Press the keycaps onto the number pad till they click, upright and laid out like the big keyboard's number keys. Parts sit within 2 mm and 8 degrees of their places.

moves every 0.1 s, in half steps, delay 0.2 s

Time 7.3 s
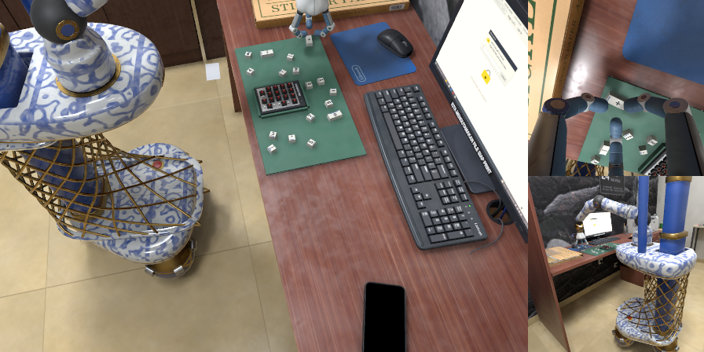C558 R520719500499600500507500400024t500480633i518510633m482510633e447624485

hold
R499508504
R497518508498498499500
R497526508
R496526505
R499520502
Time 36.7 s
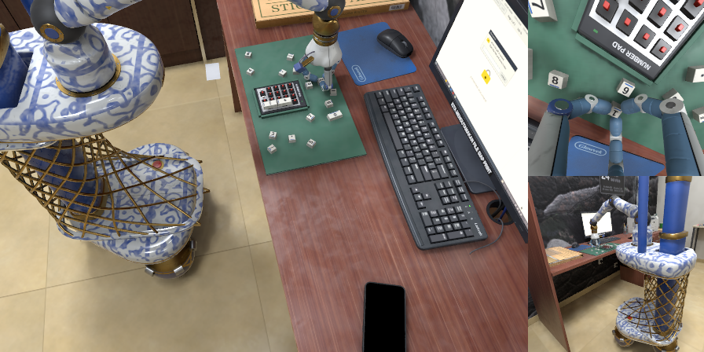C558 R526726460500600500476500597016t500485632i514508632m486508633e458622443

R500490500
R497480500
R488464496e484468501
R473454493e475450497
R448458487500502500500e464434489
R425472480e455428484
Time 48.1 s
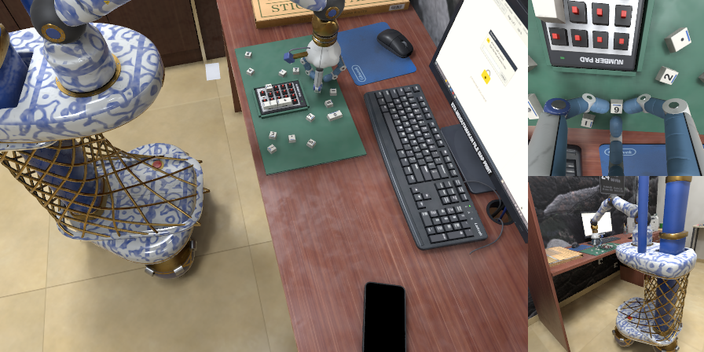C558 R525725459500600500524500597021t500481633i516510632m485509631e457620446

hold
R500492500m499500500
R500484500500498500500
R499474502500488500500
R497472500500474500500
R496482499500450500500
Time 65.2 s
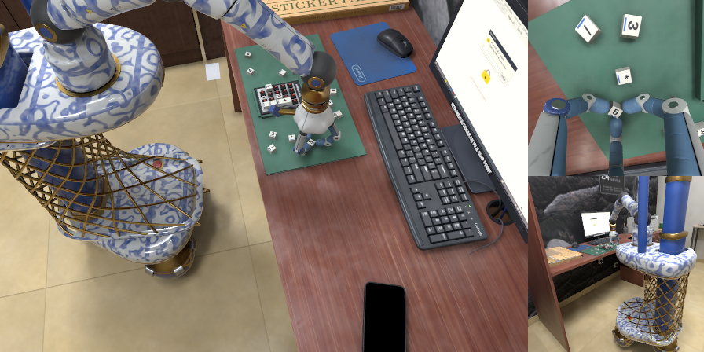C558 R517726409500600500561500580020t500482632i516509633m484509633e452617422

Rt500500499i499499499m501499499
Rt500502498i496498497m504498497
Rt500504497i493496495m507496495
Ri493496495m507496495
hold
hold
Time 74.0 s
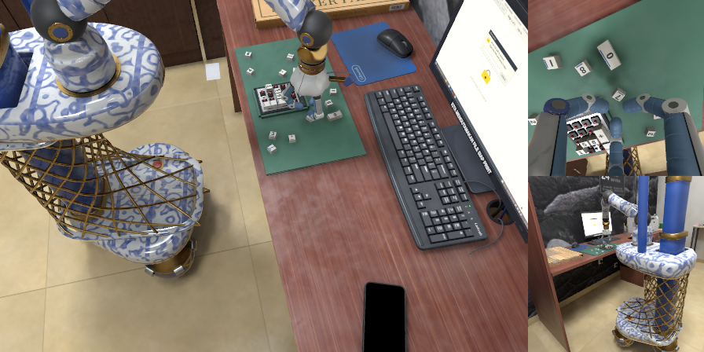C558 R517719429499600500434500425022t500481633i516509633m483510633e453616459

R500502500
R500502500500500500500
hold
hold
R499508502
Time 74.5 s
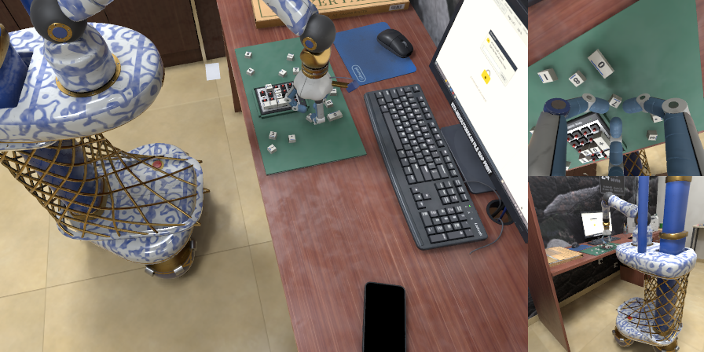C558 R517720428500600500431500427022t500481633i516509633m483510633e454617459

R499516502
R499522502
R500524500
R500520500
R500514500
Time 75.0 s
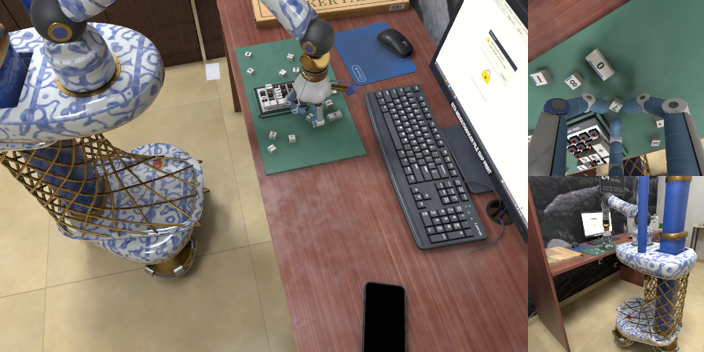C558 R517724429500600500432500427022t500481633i516509633m483510633e455619459

hold
hold
Rt500503500i498499500m502499500
Rt500505500i496498500m504497500
Rt500505500
Rt500504500i496497500m505497500
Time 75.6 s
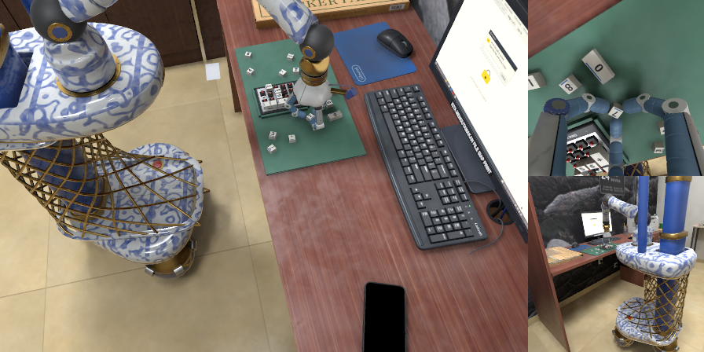C558 R517726429500600500432500427020t500482633i516509633m484509633e455620459

Rt500500499i498499498m502499498
Rt500502497i495497496m505498496
Rt500504496i492496494m508496494
hold
hold
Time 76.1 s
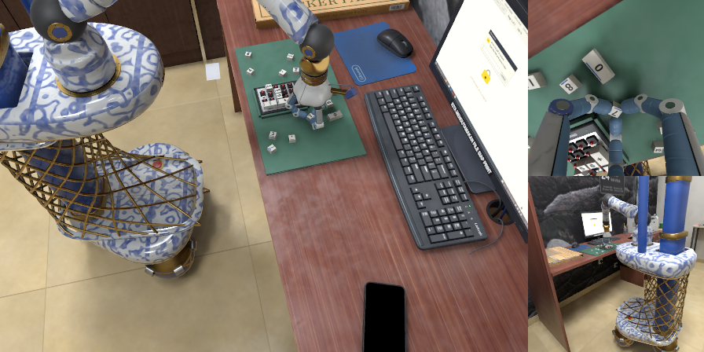C558 R517726429500600500432500427016t500485632i514508633m486508633e455620459

hold
R498492499t500504498
R498480499500498500500
R498462503500488500500
R495450506500472500500
R492456511500444500500
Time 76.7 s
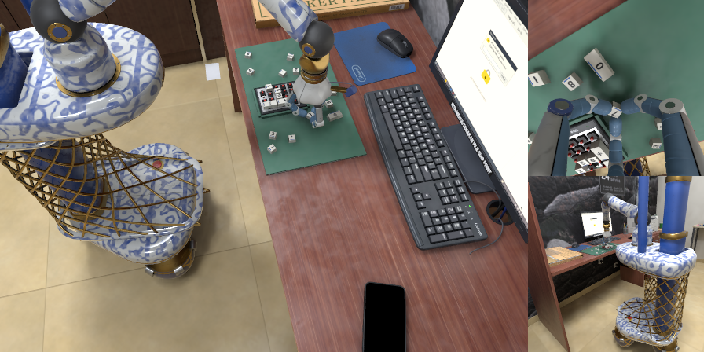C558 R517722429500600500434500425015t500485632i514508633m486508633e454617459

R488472516500418500500
R488488521500402503500
R485496521500396503500
R484500523502394501500
R484498523500394500500
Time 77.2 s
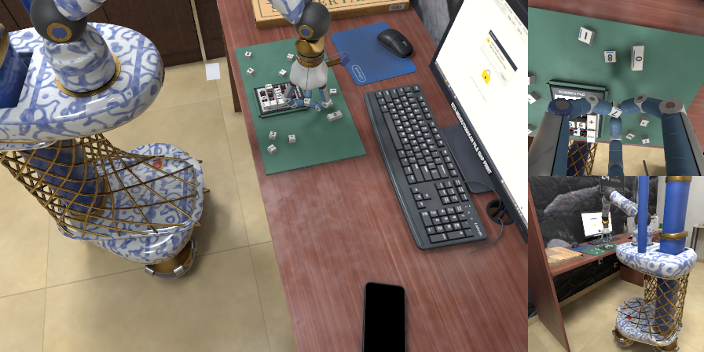C558 R514715433500600500503500400015t500485632i514508633m486508633e450609456

R484500523500394500500
R484500523502394501500
R485500521502394501500
R485500521502394501500
R486500522502394501500
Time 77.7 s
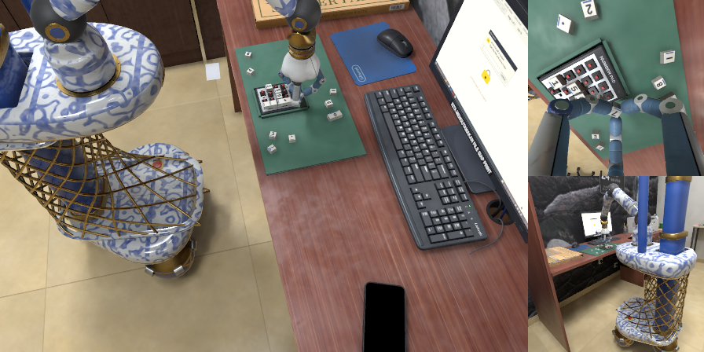C558 R510715439500600500585500448015t500485632i514508633m486508633e446603451

R485500521502394501500
R485498521502394501500e491488486
R484500523502394501500e492490487
R485500524500394500500e493492483
R485500521500394500500
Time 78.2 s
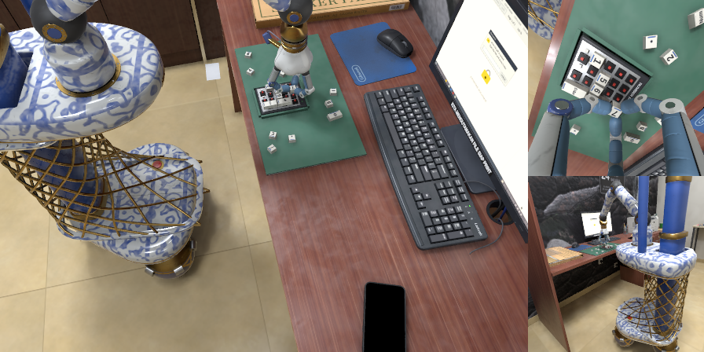C558 R506715445500600500590500543015t500485632i514508633m486508633e444600446

R485498521502396501500
R485500521502396501500
R485500521500400500500
R486500519500408500500
R489504515500432500500
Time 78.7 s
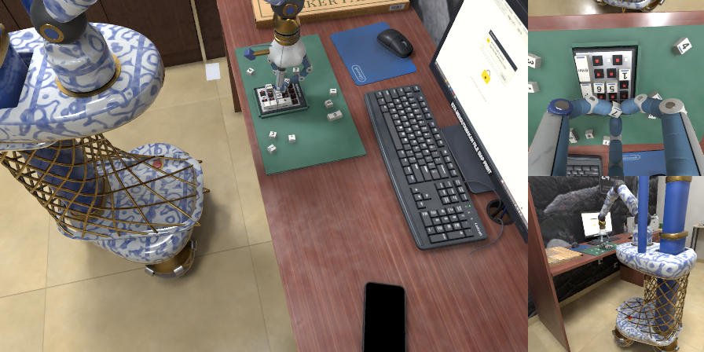C558 R501715451500600500516500599015t500485632i514508633m486508633e442598441

R494508508502458501500
R498510503502480501500
R499510502500494500500
hold
hold
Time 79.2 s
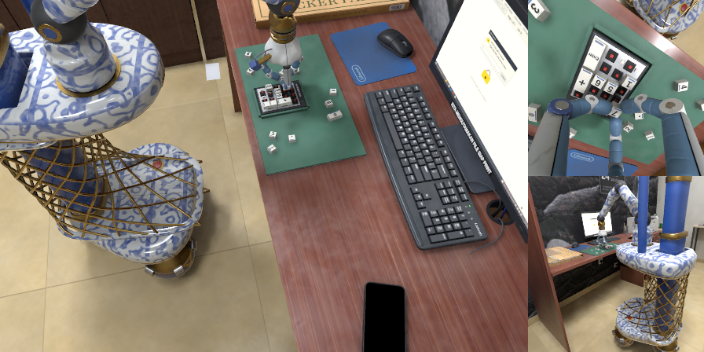C558 R500717453500600500479500598015t500485632i514508633m486508633e443599438

R500500500500500500500
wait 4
R498504499
R498508499
R500512500
R502514501
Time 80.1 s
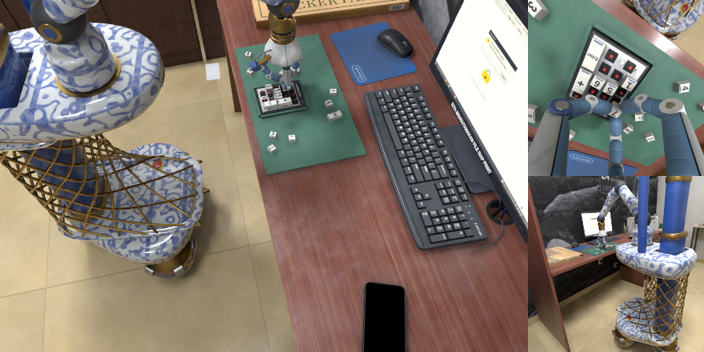C558 R500718453500600500479500598015t500485632i514508633m486508633e443599438

R500510500
R500506500
hold
hold
hold
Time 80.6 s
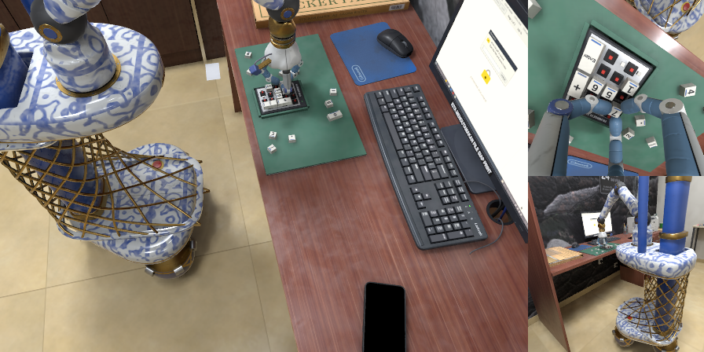C558 R500721453500600500479500598015t500485632i514508633m486508633e444601438

hold
Rt500503499i491497494m508497494
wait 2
Rt500502499i496498497m504498497
Rt500500499i500500501m500500501
Rt500499500i501501500m499501500
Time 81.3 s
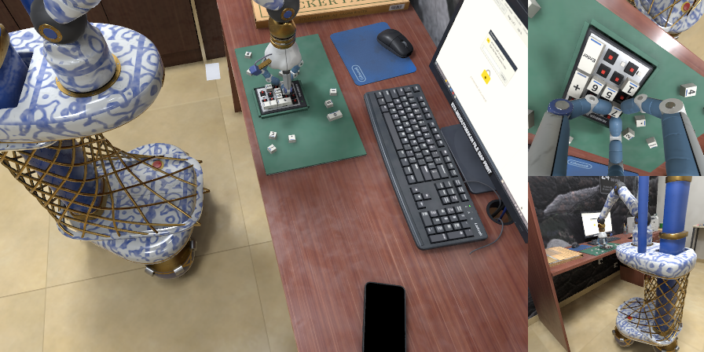C558 R500721453500600500479500598016t500485632i514508633m486508632e444601438

Rt500498500i502501500m498501500
Rt500497500i502501500m498501500
Ri502501500m498501500
Rm499501500
hold
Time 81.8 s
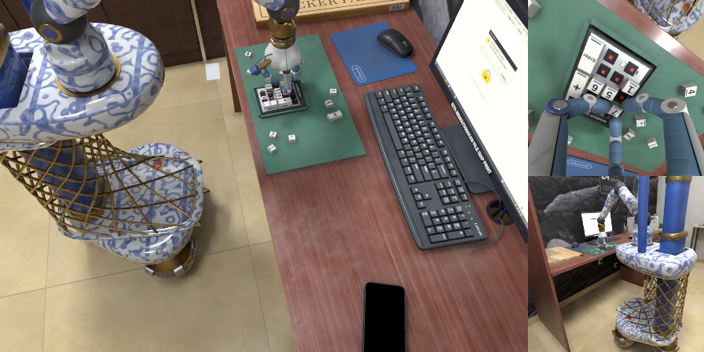C558 R500721453500600500479500598021t500481632i517509633m483509633e444601438

hold
hold
Rt500499501
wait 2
R500494500
R498488499t500503500i497499500m503499500
R498488499t500505500i495498500m505498500
R500490500t500505500
R501494498t500505500i495497500m505497500
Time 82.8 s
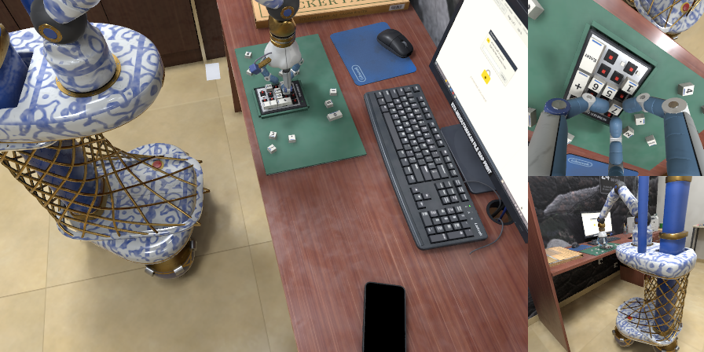C558 R500719453500600500479500598018t500483633i515509633m485509633e443600438

Rt500504500i495497500m504497500
Rt500504500i495497500m504497500
R500502500t500505500i495497500m505497500
R500504500t500505500i495497500m505497500
R500506500t500505500i495497500m505497500
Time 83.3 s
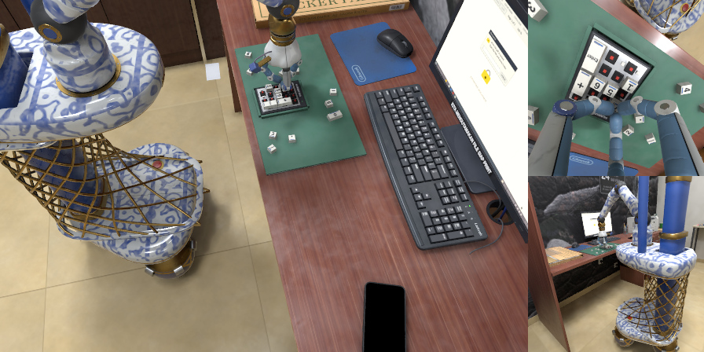C558 R500719453500600500479500598003t500490633i508505633m491505633e443599438

R500510500t500502498i496498497m503498497
R500518500t500510493i487493489m513493489
R500526500t500516486i479488479m521488479
R500530500t500520484i475486475m525486475
R498530499t500518487i477487478m523487478
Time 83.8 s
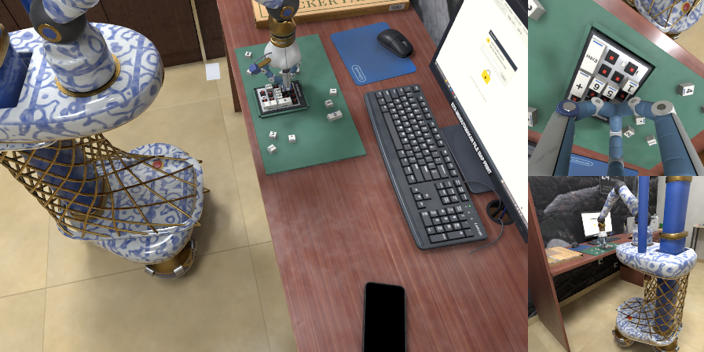C558 R500720453501600500479500598000t500494631i505503631m494503631e444600438

R498534499
hold
Rt500517487
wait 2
R500512500t500516489i479488481m521488481
R497492500499498502500t500508495i488493491m512493491
R487480508499488502500t500494500i504502499m496502499
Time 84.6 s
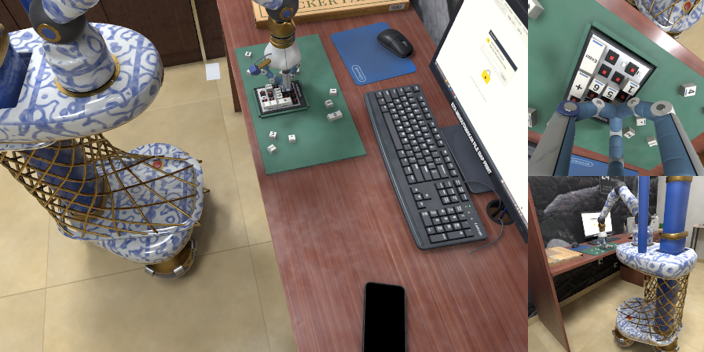C558 R500720453500600500479500598000t500494631i505503631m494503631e444600438

R474474518500476500500t500487501i511506501m489506501
R453484535500456500500
R434496551500438500500i508505502m492505502
R424506556500430500500
R426512555500432503500
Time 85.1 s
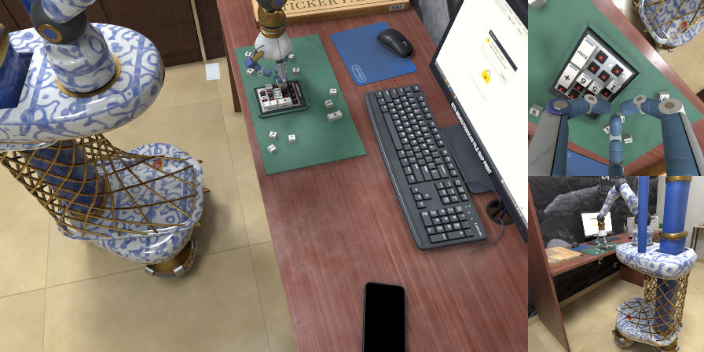C558 R490716460501600500450501587019t500482633i515508632m485508632e438594439

R443516540500448503500
R464516526502468501500
R485510511502486501500
R495504504
R500502500500500500500
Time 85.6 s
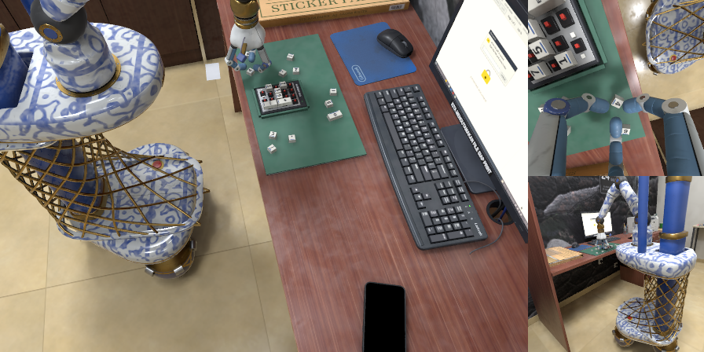C558 R477720470500600500420500560022t500481633i516509633m483509632e436592442

hold
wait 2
R499508502
R500516503
R500522503
R499524502
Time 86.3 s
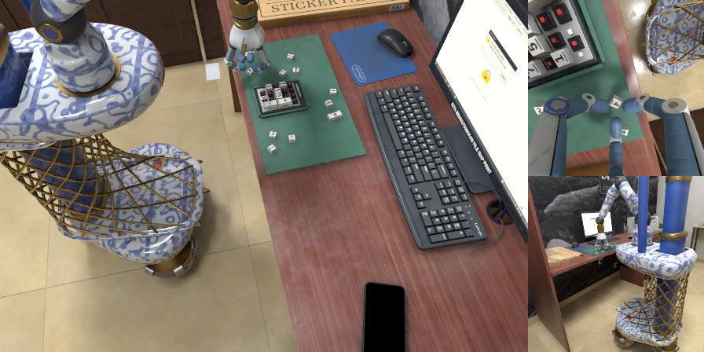C558 R477721470500600500420500560022t500481633i516509633m483509632e438593443

R500520500
R500512500
R500504500
hold
hold
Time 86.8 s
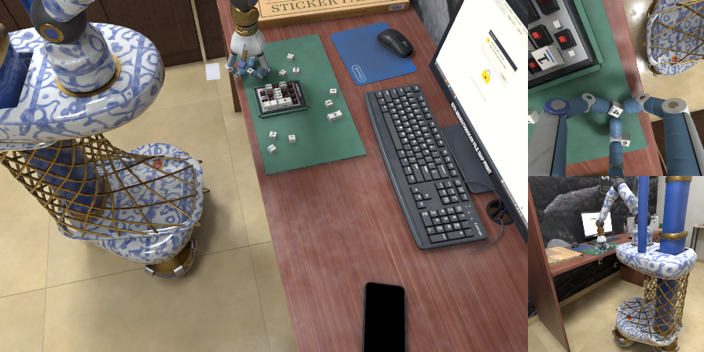C558 R477726470500600500420500560022t500481633i516509633m483509632e440596444

R500500500t500505500i495497500m504498500
hold
Rt500505500m504498500
Rt500500499i498499498m501499499
Rt500502498i496498496m504498497
Rt500504497i493496495m507496495
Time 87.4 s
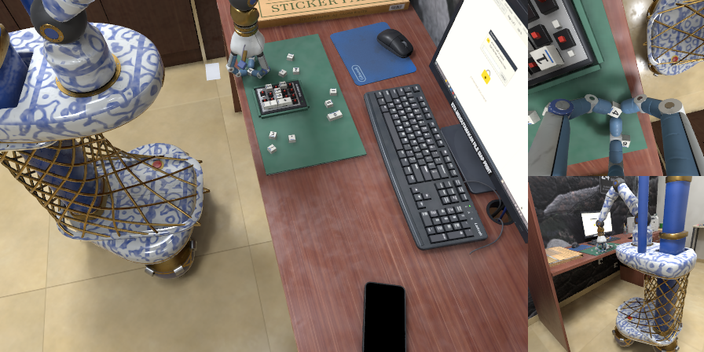C558 R477726470500600500420500560016t500485633i514508634m485508633e440596444

Rt500505497i492496495m508496495
hold
hold
R500492500
R500480500
